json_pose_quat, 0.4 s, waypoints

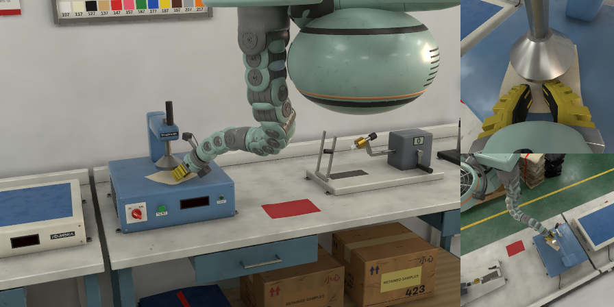R 621 -151 950, 76 -7 -64, -8 -100 2, 19. Camera -294 1224 1520, 45 -85 -29, -89 -46 -3
{"arm": {"position": [0.621, -0.151, 0.950], "rotation": [0.024, 0.905, -0.032, 0.423], "gripper": 0.019}}

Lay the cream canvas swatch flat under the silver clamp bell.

{"arm": {"rotation": [0.025, 0.905, -0.032, 0.423], "gripper": 0.037}}
